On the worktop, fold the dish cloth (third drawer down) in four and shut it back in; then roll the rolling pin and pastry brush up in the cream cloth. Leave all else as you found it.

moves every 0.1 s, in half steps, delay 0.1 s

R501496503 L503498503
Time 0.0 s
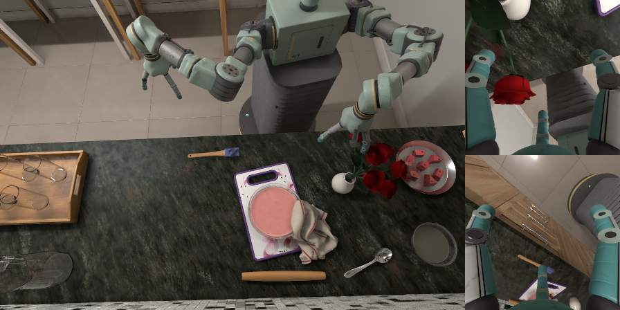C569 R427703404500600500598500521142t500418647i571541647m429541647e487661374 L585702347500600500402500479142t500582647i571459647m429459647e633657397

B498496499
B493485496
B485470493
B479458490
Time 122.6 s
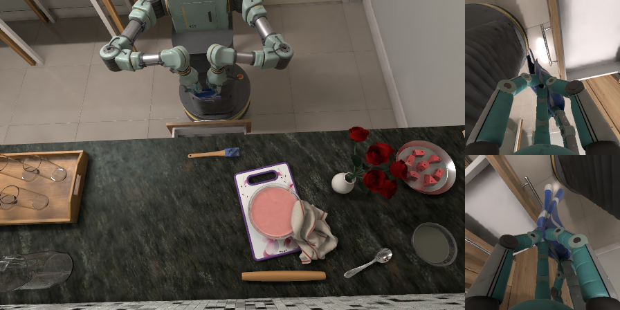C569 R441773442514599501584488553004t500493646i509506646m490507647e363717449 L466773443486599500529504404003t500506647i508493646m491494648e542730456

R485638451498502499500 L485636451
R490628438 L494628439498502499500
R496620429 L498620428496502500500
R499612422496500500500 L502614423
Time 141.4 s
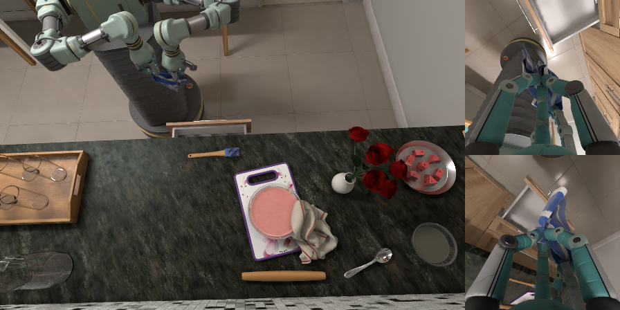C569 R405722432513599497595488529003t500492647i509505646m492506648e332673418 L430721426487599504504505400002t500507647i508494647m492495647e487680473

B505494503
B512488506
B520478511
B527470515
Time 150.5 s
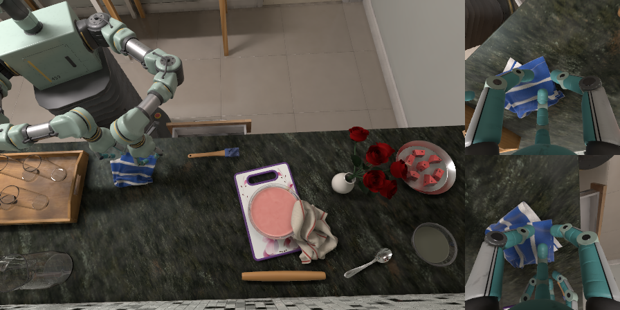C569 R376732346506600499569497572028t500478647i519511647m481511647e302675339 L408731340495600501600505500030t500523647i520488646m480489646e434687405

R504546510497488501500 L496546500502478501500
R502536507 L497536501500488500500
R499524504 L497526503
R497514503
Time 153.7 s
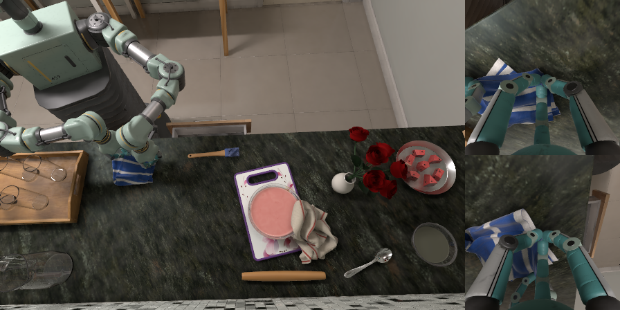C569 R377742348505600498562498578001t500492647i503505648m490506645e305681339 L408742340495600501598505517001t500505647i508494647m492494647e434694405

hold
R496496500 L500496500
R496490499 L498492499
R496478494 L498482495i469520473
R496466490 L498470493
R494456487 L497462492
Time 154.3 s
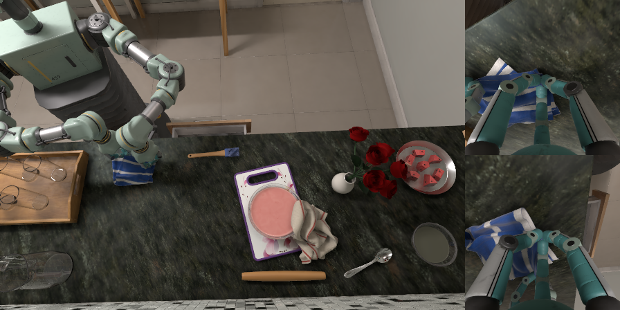C569 R377741348505600498562498578001t500492647i503505648m491506645e304680339 L408741340495600501598505517000t500505647i507494647m492494647e434694405

R494454489 L497460492
R495460491 L497466492
R496470494 L498474495
R497482497
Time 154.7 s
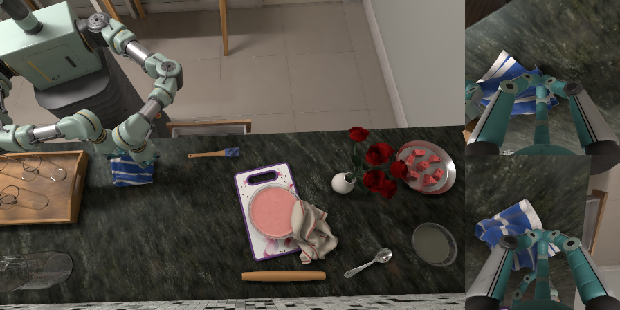C569 R377735346505600498562498578001t500492647i503505648m491506645e304676339 L408736338495600501598505517000t500505647i507494647m492494647e433690404

hold
hold
hold
hold
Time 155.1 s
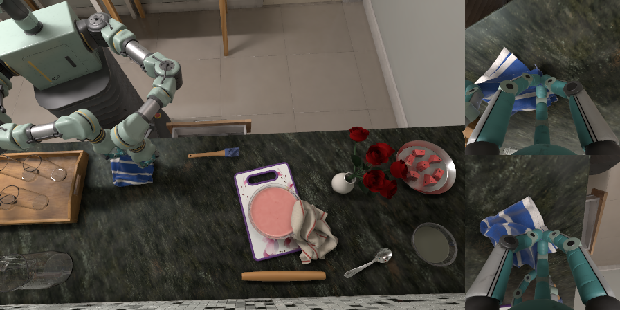C569 R377733345505600498562498578001t500492647i503505648m491506645e304674339 L408734338495600501598505517000t500505647i507494647m492494647e432689403

R495492496500498500500 L498492499
R496486490500496500500 L497488497500496500500
R494474476500492500500 L496478490500492500500
R493462463500488500500 L495470485501488498500
R495450448500486500500 L494460478501484498500
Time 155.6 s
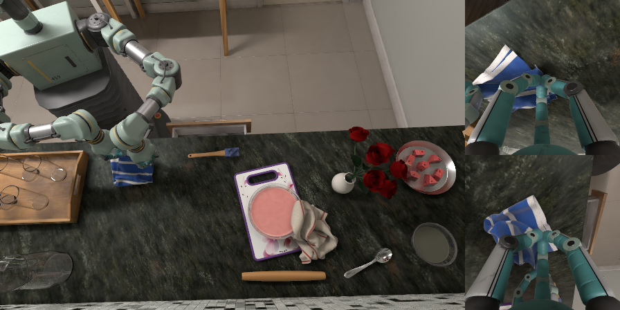C569 R377731343505600499560498580001t500492647i503505648m491506645e303673340 L407732337494600501598505519000t500505647i507494647m492494647e432688403

R495444438500482500500 L493454476501482498500
R493442431500478500500 L491452473500480500500
R492446428500476500500 L490454470500476500500
R493452426499474497500 L488460470500474500500
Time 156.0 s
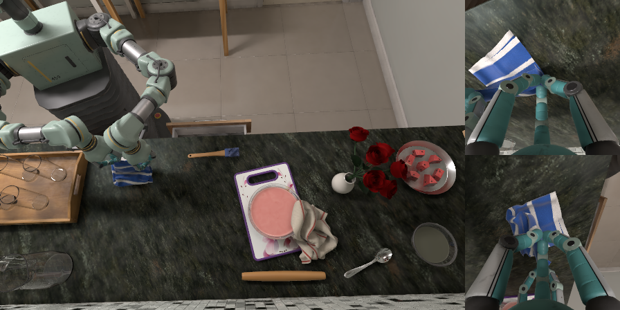C569 R376723333505600500552498585000t500492647i503505648m491505645e303668341 L407726333495600501596505528000t500505647i507494647m492494647e428683399

R492462428499474497500 L486468471498472499500
R489476442498472499500 L485480479498474499500
R485490462498474499500 L481490493498474499500
R481508494500474500500 L478504513500476500500
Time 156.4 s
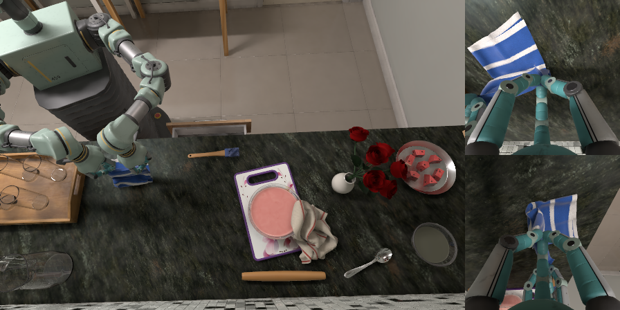C569 R376717322505600500540498592000t500492647i503505648m491505644e304665342 L405722328495600500591505542000t500505647i507494647m492494647e424680396

R477522521500478500500 L475516531500478500500
R472534543500480500500 L475526546500480500500
R472542554498484499500 L475532552500484500500
R473548558500488500500 L477538551500486500500
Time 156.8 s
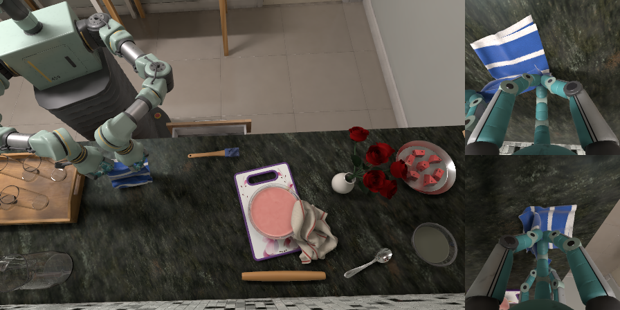C569 R373721325505600501528498596000t500492647i503505648m491505644e301666340 L402724332495600499585505552000t500505647i507494647m492494647e426683397

R475552557500492500500 L479542548
R479556554 L480546544
R480556550 L484546541
R482554545500498500500 L483546536
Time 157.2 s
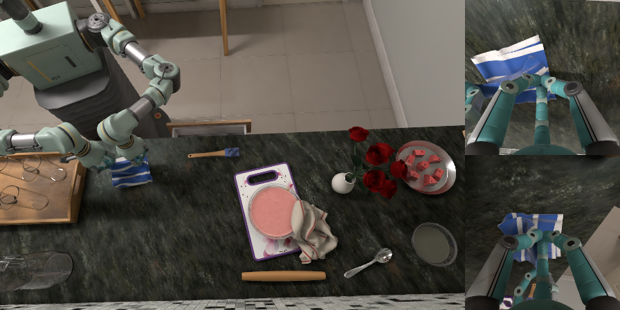C569 R369729333505600500524498597000t500492647i503506648m491505644e296670337 L399731340495600499582505556000t500505647i507494647m492494647e431690401

R485552539 L487544532
R486544529 L490538526
R489538522 L493532519
R492526514 L493522512
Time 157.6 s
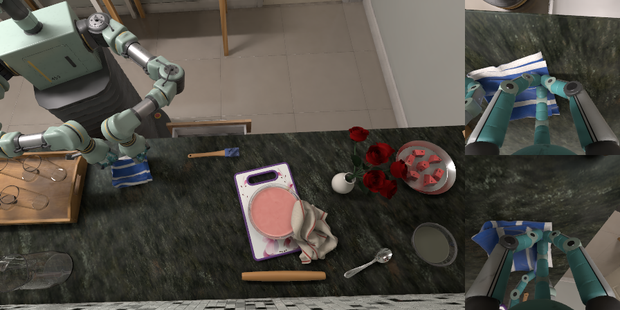C569 R367738339505600500523498597000t500492647i503506648m491505644e294675335 L397738344495600499582505556000t500505647i507494647m492494647e433696404

R494518510i470479471m525485480 L494514509t500474482m530519474
R495510507t500517489i480485481m517490487 Lt500484488i479514482m521514482
Rt500498496i500497493m501499497 Lt500504496i498503494m503503494
Rt500485500i516505499m489506502 Lt500517499i512495499m489495499
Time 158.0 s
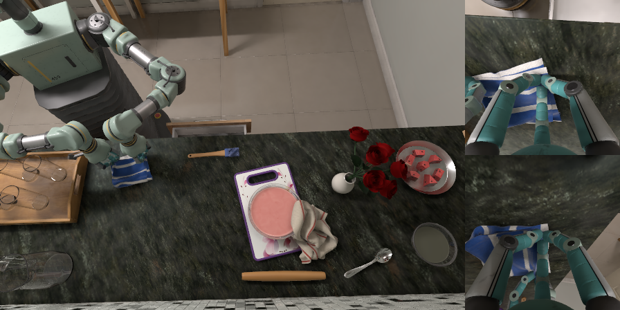C569 R367741340505600500523498597001t500492647i503506647m491505644e293678334 L397741345495600499582505556000t500506647i507495646m492494646e434698406

Rt500484500i519507500m487508503 Lt500519501i514492501m487493501
Rt500485501i518508502m485509504 Lt500516502i515491503m485491503
Rt500495500i508504501m494504501 L497498501t500506501i507496502m492495502
Li502499501m496497501
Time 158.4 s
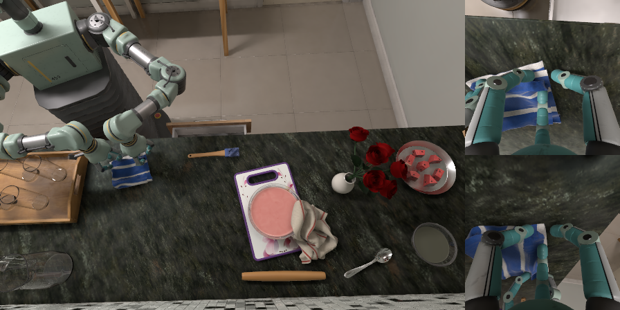C569 R367741340505600501523498597033t500475646i521512646m479512647e293678334 L397741345495600499582505556033t500525647i521488646m479488646e434699406

R497496501i499500500m502499499 L497496501t500499500
R497490501t500504499i494497498m506496498 L497492501
R498480499t500507498i489494496m511494496 L498482499
R498464495501500498500t500508497i489493495m511493495 L500464496e495484491
R500448485i493496497m507496497 L504446491t500501500i501499500m499500500e491474486
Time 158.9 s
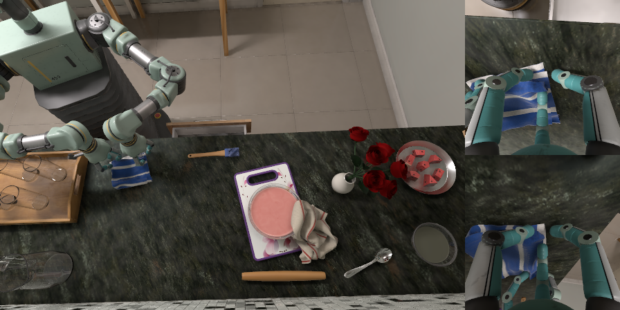C569 R367740340505600501523498597024t500478645i517510645m483510645e293678334 L397740345495600499582505556034t500525647i522488647m478487647e434698406

R503434465501498496500t500501500i499500500m501500500 L511432478499500502500m500501500e487460480
R508426443501494496500t500495502i507504503m493504503e502474507 L517426464499500504500e484448476
R512428425502492494500t500491503i511506504m489507504e513472511 L522430451498500506500m501500500e477446471
R514438417505492493500i510506504m490506504e518476514 L524438445498500506500
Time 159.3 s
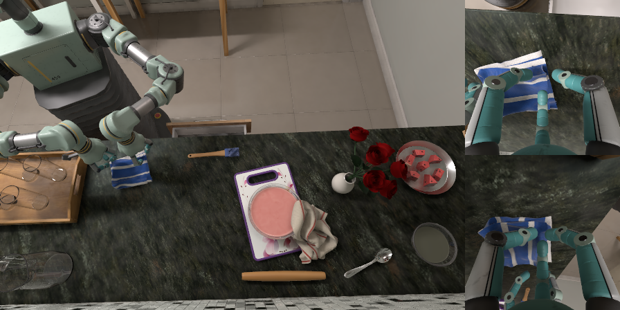C569 R367732336506600501522497597015t500482644i512507643m488507643e293673335 L399732342494600499582506556036t500525647i522487647m477487647e432693404

R512452427e522480515 L521452452498500506500
R509466445502496494500 L516466465
R504480469 L509480482
L503488493497500501500
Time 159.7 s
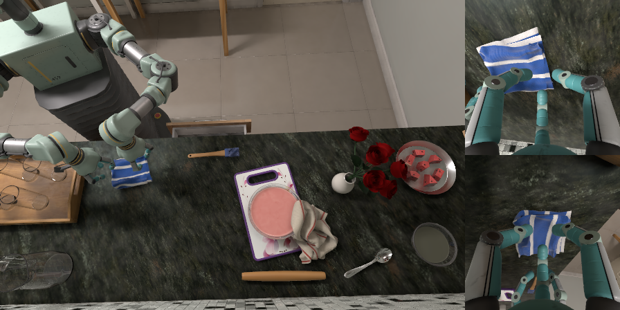C569 R370724324509600504519494598035t500474646i522513647m478513647e295669337 L402724334491600498582509556036t500525647i522487647m478487647e429686400

hold
hold
R497498501
hold
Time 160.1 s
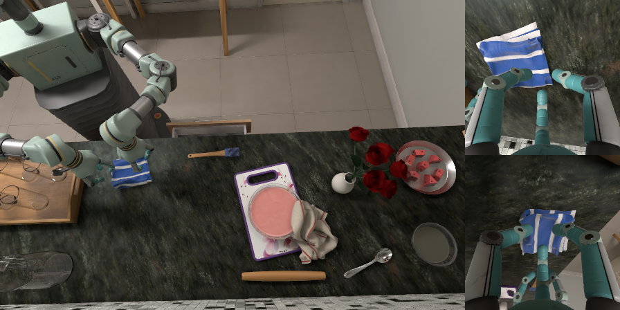C569 R370723322510599504518495598035t500474646i522513647m478513647e296669337 L403723333490599497582510556036t500525647i522487647m478487647e429685399

R497498501i499499500m501499500 Lt500499499i498502499m502501499
R501504498500496500500t500504499i494496498m505497498 L496504494500502500500t500499500i499501500m501501500
R505512493498494499500t500500501i499499500m501499500 L495512485500506500500i499501500
R513528484499488497500t500501500 L494528467500512500500
R518544477497484497500 L491544451499516502500
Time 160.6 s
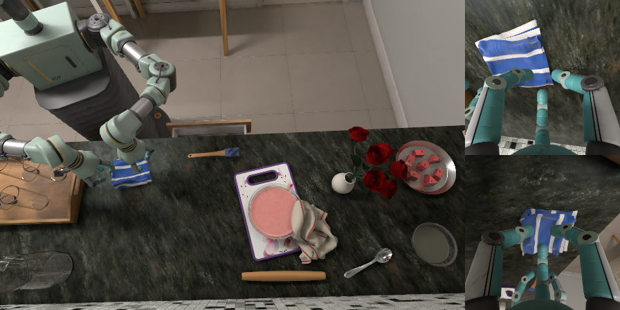C569 R371724322510599504516495599030t500476647i519511646m480511646e296669337 L403724332490599497583510555033t500525647i521488647m479488647e428686399

R519560473497482497500i501501500 L492560445499518502500
R520568476497482497500 L490568449499516502500
R513566484497488497500 L491566464
R509558493 L492558482
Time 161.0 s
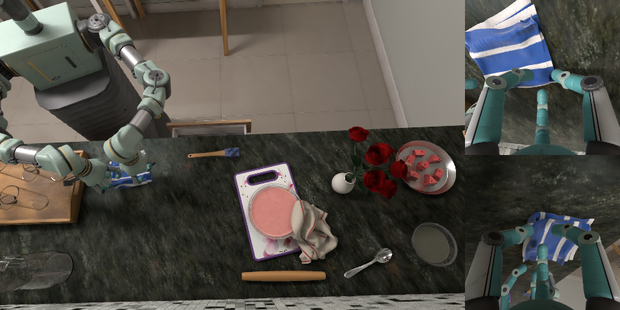C569 R375733317511599504507496600032t500476646i521512647m480512647e300675338 L402733324489599498587511547033t500524647i521488647m479488647e423689393

R504544500 L494542493498502499500
R501530503 L496528500
L495514502
R497506503
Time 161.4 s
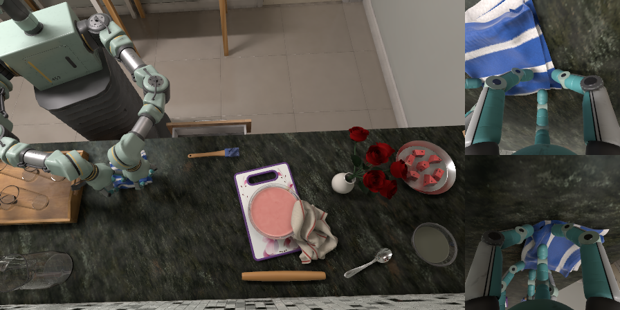C569 R376740316512599503505496600032t500476646i521512647m480512647e301680337 L401740322489599498588511546033t500524647i521488647m479488647e421694392

L497502503
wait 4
Ri501500500
R497500501 L497498501
R497502501 L497500501
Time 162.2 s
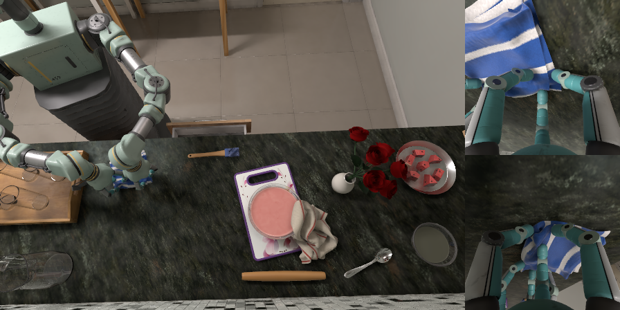C569 R376741317512599503505496600032t500476646i521512646m480512647e301681337 L401741322489599498588511546033t500524647i521488647m479488647e421695392

R499504504 L497502501
R499504504
R499504504t500504500i497498500m504498500 Lt500495500i495503500m505503500
L497502501
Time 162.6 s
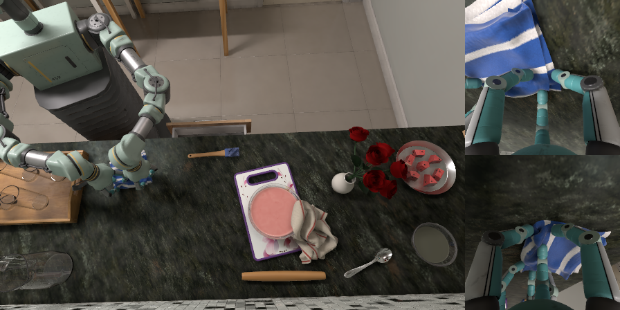C569 R376741317512599503505496600031t500476646i521512646m480512647e301681337 L401741322489599498588511546033t500524647i521488647m479488647e421695392

R497504501t500504500m505497500 L497504501t500495500i495503500m505503500
Rt500504500i497499501m505497500 Lt500495500i495503499m505503499
R497504501t500504500i498499501m505497500 Lt500496500i494503499m505503499
Rt500505500i498498501m505497500 Lt500496500m505503499
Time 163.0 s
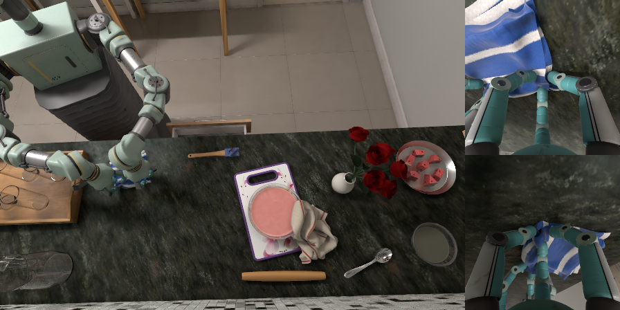C569 R376742317512599503505496600021t500481646i516510646m485509647e302681337 L401741322489599498588511546020t500517646i516491647m484491647e421695392

Rt500505500i498498501m506497499 Lt500496500i495503500m505503500
Rt500505500i498498501m506497499 Lt500496500i495503499
Rt500505500i497498501m506496499 L497504501t500495500i494503499m505503500
Rt500506500i497497501m506496499 Lt500495500i499501499m505503499
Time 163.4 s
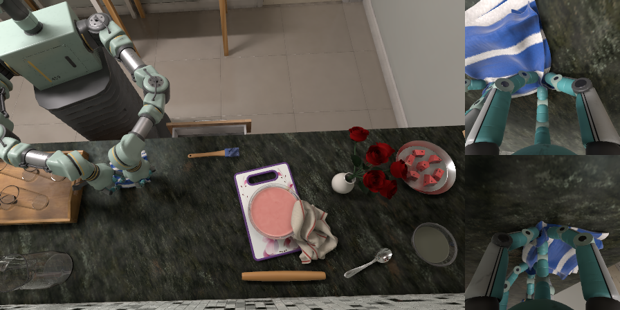C569 R376741317512599503505496600014t500485647i514509646m488507648e302681337 L401741322489599498588511546012t500513647i513492648m487493647e421695392

Rt500507499i496497500m503498498 Lt500495500i499501499m506503499
Rt500507499i496497500 L499504502t500494500m502501499
Rt500508499i500499500 Lt500494499
Rt500506497i495496497m508495496 Lt500493499
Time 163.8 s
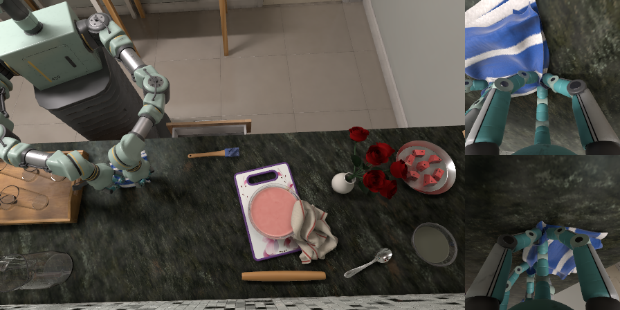C569 R376741317512599503505496600008t500490648i511508647m489507647e302681337 L401741322489599497588511546009t500508648i514492647m489494647e421695392

Rt500515491i483488489m520488488 Lt500493496i491506495m509506495
R497504501t500524484i472482479m530482477 Lt500484490i479513487m521513487
Rt500526482i471482476m531481474 Lt500477483i470519477m531519476
Lt500475482i469519475m532520473
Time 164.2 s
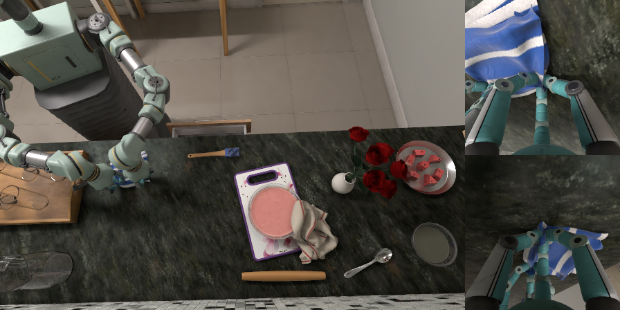C569 R376742317512599503505496600003t500492647i508507645m492506646e302681337 L401741322488599498588511546005t500506647i511492646m490493647e421695392

R497504501i473482477 Lm532520474
hold
Li471519476
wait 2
R496496505 L500494504
R496486509 L501484509
R497466518500498500500 L500464517500500500500
R496444526 L498444527499500502500
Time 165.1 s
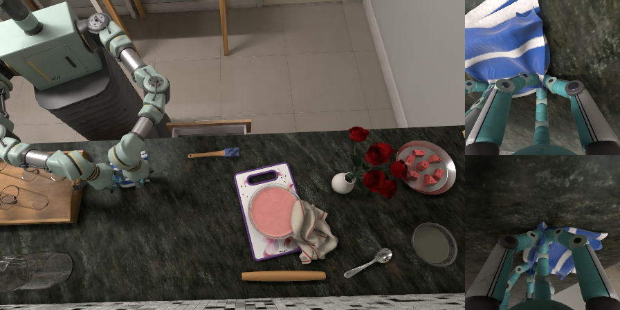C569 R376741317512599503505496600002t500492647i508506645m492506646e302681337 L401741322488599498588511546004t500506646i510492646m490493647e421695392

R492420538 L493420540
R486406546499498497500 L485408550499500502500
R473404556501496498500 L472404560499498502500
R460408562501494498500 L457408569501494503500
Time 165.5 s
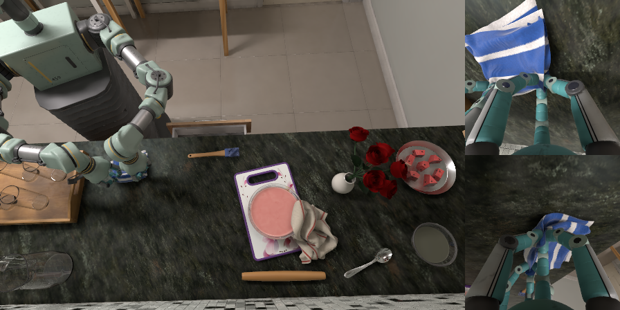C569 R376732322512599503504497600002t500492647i508506645m492506646e299675337 L400731327488599497588512546004t500506646i510492646m490493647e425690395

R444416570501490498500 L441416578501490503500
R431422576500488500500 L429422586502488501500
R424426582500486500500 L421426591502488501500
R419428584500486500500 L417428596500486500500
